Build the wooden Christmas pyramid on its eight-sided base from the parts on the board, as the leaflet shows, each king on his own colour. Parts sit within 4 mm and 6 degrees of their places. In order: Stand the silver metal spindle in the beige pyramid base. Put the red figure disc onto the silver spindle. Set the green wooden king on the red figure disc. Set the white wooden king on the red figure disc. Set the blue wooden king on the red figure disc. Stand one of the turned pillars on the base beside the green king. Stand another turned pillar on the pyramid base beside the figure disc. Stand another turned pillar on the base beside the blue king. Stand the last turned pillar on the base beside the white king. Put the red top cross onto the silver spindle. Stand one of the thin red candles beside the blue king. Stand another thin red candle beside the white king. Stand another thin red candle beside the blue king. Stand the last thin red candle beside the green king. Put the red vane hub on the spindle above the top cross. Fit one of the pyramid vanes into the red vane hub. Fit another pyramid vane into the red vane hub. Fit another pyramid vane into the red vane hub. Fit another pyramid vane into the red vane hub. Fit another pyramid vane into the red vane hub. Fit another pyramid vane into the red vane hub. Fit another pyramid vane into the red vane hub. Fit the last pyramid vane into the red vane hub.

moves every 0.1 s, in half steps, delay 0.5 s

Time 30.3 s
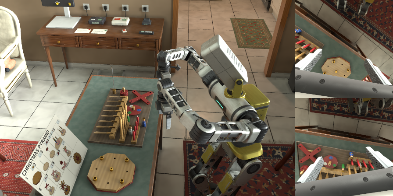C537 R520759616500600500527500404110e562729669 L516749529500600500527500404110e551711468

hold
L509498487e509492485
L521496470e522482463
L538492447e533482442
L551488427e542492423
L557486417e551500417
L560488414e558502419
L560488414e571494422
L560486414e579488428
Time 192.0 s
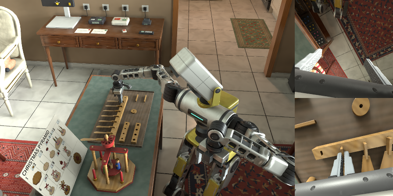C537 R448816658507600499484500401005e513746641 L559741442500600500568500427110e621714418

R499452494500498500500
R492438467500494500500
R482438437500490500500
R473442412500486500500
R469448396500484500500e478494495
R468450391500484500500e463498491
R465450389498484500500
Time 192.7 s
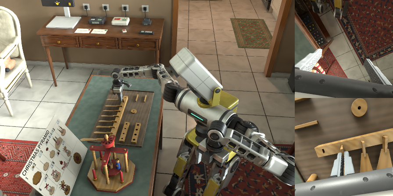C537 R448813658506600499484500401005e514744641 L559741442500600500568500427110e621714418

R467452389498484500500
R467452389498484500500
R467452389498484500500
R467452389500482502500
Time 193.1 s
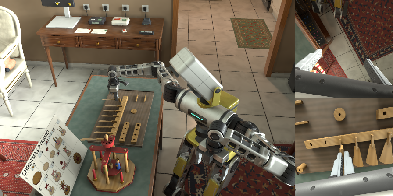C537 R443798639506600500494501400005e512741641 L559741442500600500568500427110e621714418

R473452387500482502500
R479450386498484500500
R483450387498484500500
R489450385499482502500
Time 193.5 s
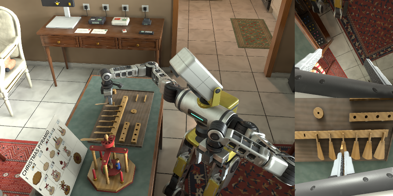C537 R436789618505600501505500400005e501738638 L559741442500600500568500427110e621714418

R497450385499482502500
R505450385498484500500
R510450386498484500500e447474429
R514450385500484502500e453468430
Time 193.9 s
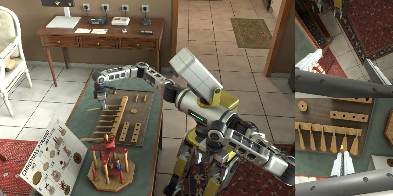C537 R429776590504600501519500402005e485735630 L559741442500600500568500427110e621714418

R516450386500484502500
R518452386498482500500
R518452386498482500500
R518452386499484502500e476456405
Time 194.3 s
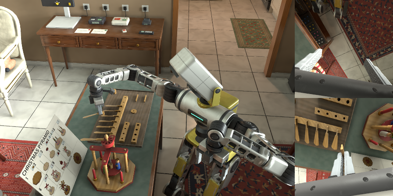C537 R428767568503600501531500405005e471731617 L559741442500600500568500427110e621714418

R520454383499484502500e488440406
R518462386499484502500e496444406
R514494403498484500500e498472422
R510530427498486500500
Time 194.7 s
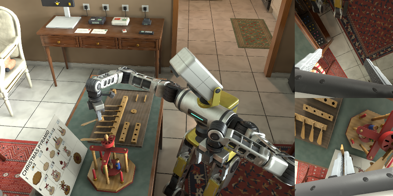C537 R432754539502600501544500410005e461724599 L559741442500600500568500427110e621714418

R504548460
R501550487498498500500
R500532502
hold
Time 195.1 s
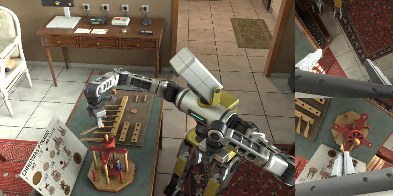C537 R436744514500600501555501416005e458713577 L559741442500600500568500427110e621714418

R500500500
hold
R500502500
R498512500500500502500
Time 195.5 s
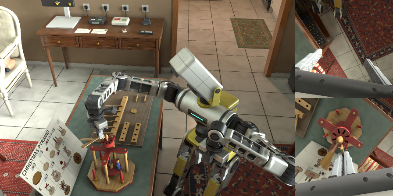C537 R437753503500600500560500420005e457715570 L559741442500600500568500427110e621714418

R498520500499500502500
R498520500
R500516500
R500514500
R500512500
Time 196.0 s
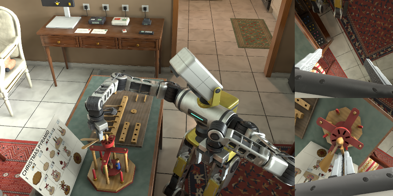C537 R437754503500600500560500420005e457716571 L559741442500600500568500427110e621714418

hold
hold
R498496500
R498486500
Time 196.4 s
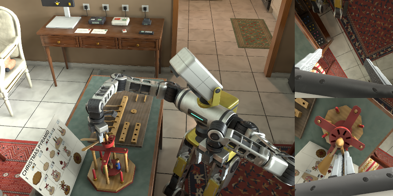C537 R437758503499600499560500420005e456718572 L559741442500600500568500427110e621714418

R500476500
R502474501501500498500
R502484500
hold
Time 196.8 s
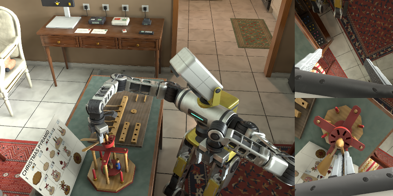C537 R437759503499600499560500420005e456718572 L559741442500600500568500427110e621714418

hold
hold
R500512502499500502500
R499522502497500505500
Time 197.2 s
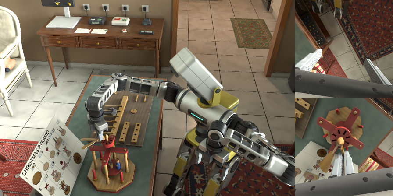C537 R437754504500600500560500420005e456716571 L559741442500600500568500427110e621714418

R498522500
R498518500499500502500
R500514500e501496506
R500510500e501496504
hold
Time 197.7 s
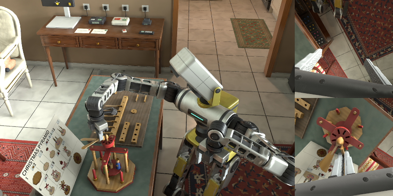C537 R437755504500600500560500420005e456717571 L559741442500600500568500427110e621714418

R500502500
hold
hold
R500510500
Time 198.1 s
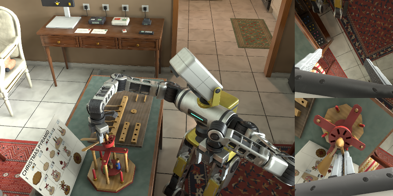C537 R437759504498600499560500420005e456718573 L559741442500600500568500427110e621714418

R502520500
hold
R500504500
hold
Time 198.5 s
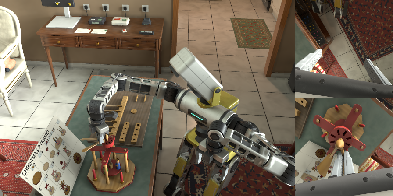C537 R437760504497600498560500420005e456718573 L559741442500600500568500427110e621714418

hold
R500500500500500500510
R500500502500500500508
hold
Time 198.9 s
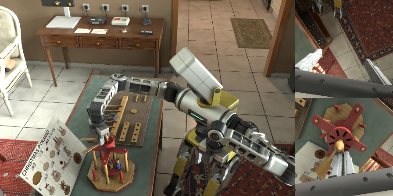C537 R437762504497600499560500420005e456719573 L559741442500600500568500427110e621714418

R500500500
hold
hold
R500476500
R499454504
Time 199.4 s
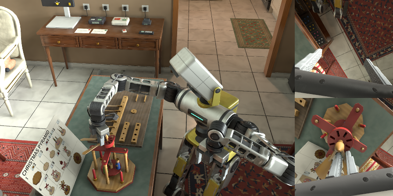C537 R437762504497600499560500420013e456719574 L559741442500600500568500427110e621714418

R496452526500504500500
R491466552500508500500
R482494583500514498500
R478524607501518498503
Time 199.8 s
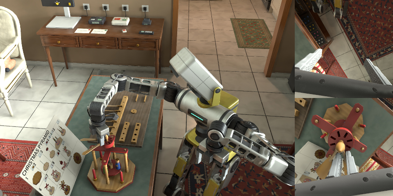C537 R437762504497600498560500420013e456719574 L559741442500600500568500427110e621714418

R478540615501518498500
R478540615501518498500
R478538615503518497500
R478538615503518497500
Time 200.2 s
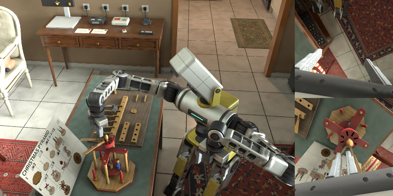C537 R435753512497600498557500418013e457717578 L559741442500600500568500427110e621714418

R480540615501518498500
R484540616501518498500
R491540616501520498500
R497540616501520498500
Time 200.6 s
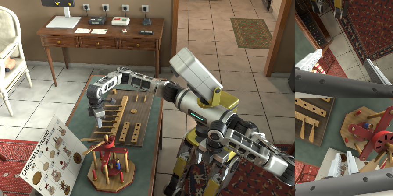C537 R431760534499600499546499411016e461724598 L559741442500600500568500427110e621714418

R503540617501518498500e560528557
R511540615501518498503e561530552
R519538613501520498500e564530548
R525538613501520498500e569530544
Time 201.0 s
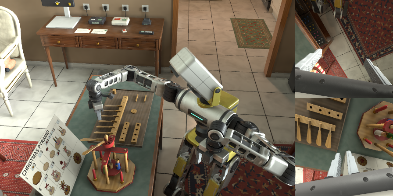C537 R427769559501600500533500406016e470730615 L559741442500600500568500427110e621714418

R529540612501518498500
R533540611501518498500
R535538613501518498500
R535538611500518498500
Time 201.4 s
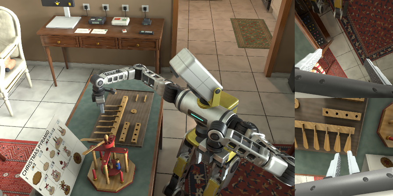C537 R428779588503600500517500401019e483736628 L559741442500600500568500427110e620714418

R533538611501520498500e554514517
R532542609501518498500e544516511
R530554591501514498500
R524566570500512500500
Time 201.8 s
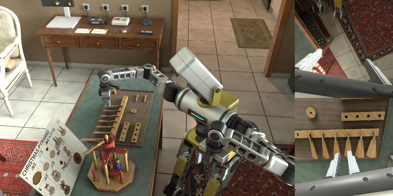C537 R435788613505600500503500400019e498742636 L559741442500600500568500427110e621714418

R514564540500508500500
R508552514
R502528501
hold
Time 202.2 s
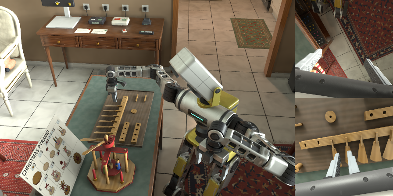C537 R443797637507600499489500401019e510745640 L559741442500600500568500427110e621714418

R500500500
hold
R500502500
R500514500
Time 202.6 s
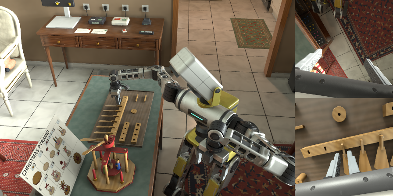C537 R446809645507600498484499401019e514747641 L559741442500600500568500427110e621714418

R502526500
R502528500
R502526500e501514498
hold
R500504500
hold
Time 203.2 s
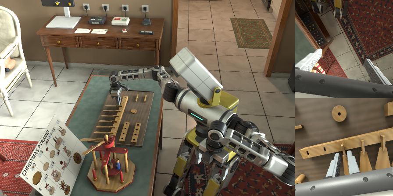C537 R446810645507600499484500401019e514748641 L559741442500600500568500427110e621714418

R500500500500500500481
R500500500
hold
hold
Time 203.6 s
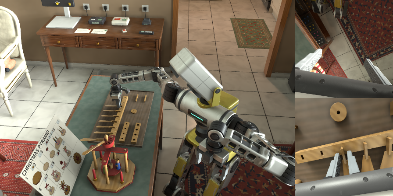C537 R446816645507600499484500401019e514750640 L559741442500600500568500427110e621714418

hold
hold
R500478500
R499456496
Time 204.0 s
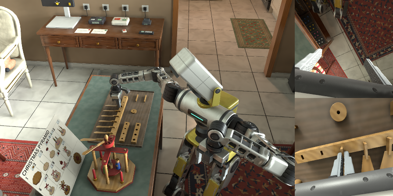C537 R446816645507600499484500401005e514750640 L559741442500600500568500427110e621714418

R499442473500506502500
R498438445500510502500
R495442417500514500500
R494448398500516500500e483500496
R495450392500518500500e471500493
R493450392500518500500
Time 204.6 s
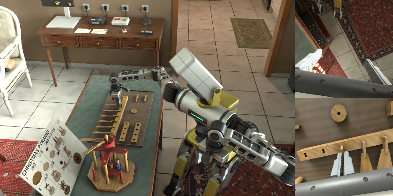C537 R446813645507600499484500401005e514748641 L559741442500600500568500427110e621714418

R492450390500518500500e454474491
R494452390499518502500
R494452390499520502500
R493450392498520500500
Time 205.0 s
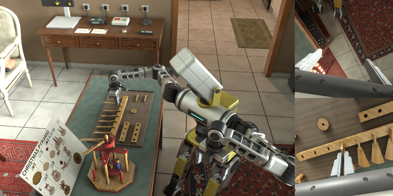C537 R445799628505600499474500403005e513747641 L559741442500600500568500427110e621714418

R493452392500518500500
R495452392500518502500
R495450392500520502500
R493450392500520500500
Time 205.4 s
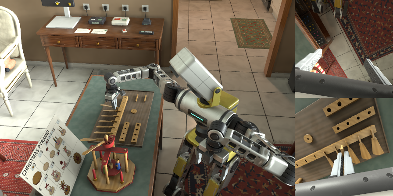C537 R444788604504600499461501408005e504743639 L559741442500600500568500427110e621714418

R493452392500518500500
R495452392500518502500
R495452392500520502500e438460421
R495450392500520502500e446454419
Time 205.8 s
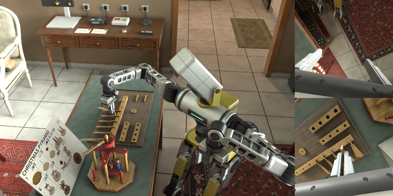C537 R442778583503600499450501413005e489738632 L559741442500600500568500427110e621714418

R493450392499518502500
R493452392500518502500
R493456394500518502500
R495464402500516502500
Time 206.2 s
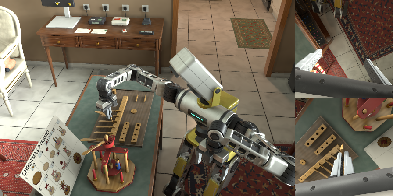C537 R441766556502600500437501423005e472731617 L559741442500600500568500427110e621714418

R498494435498510500500
R498524468498506500500
R498524490
hold
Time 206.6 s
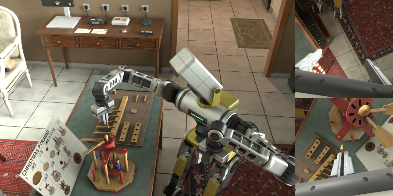C537 R440755532501600500426501433005e461721597 L559741442500600500568500427110e621714418

hold
R500512500
R498522499502500501500
R498522500
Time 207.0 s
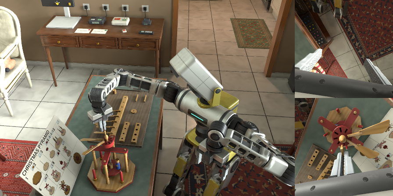C537 R439753517500600500420500440005e458717583 L559741442500600500568500427110e621714418

R500516500
R500512500500502500500
R500510500
R500506500
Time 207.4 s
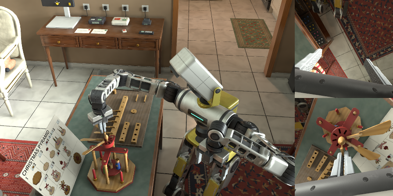C537 R439755516500600500420500440005e457718584 L559741442500600500568500427110e621714418

hold
hold
R500510500
R500520500
